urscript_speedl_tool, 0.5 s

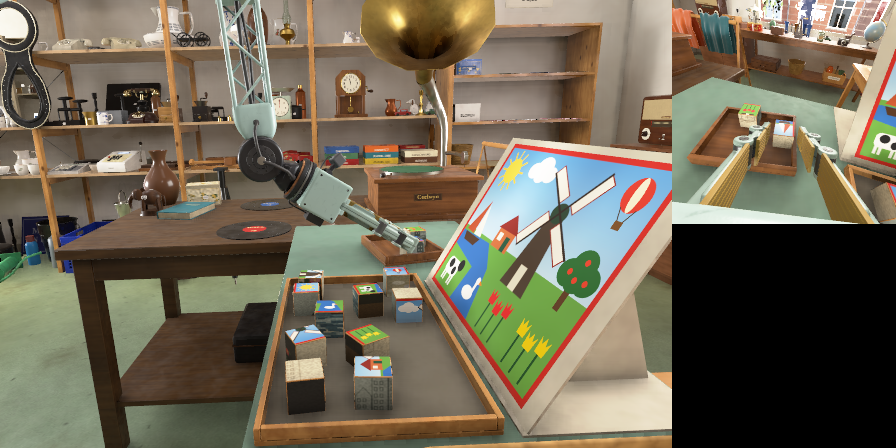R 130 251 901, 82 54 19, 23 1 -97, 54. Camera 307, -1 24 97, 100 3 0

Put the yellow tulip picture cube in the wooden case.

speedl(in_tool([0.025, 0.137, -0.096, 0.21, -0.19, 0.02]), a=5)
rq_move(177)
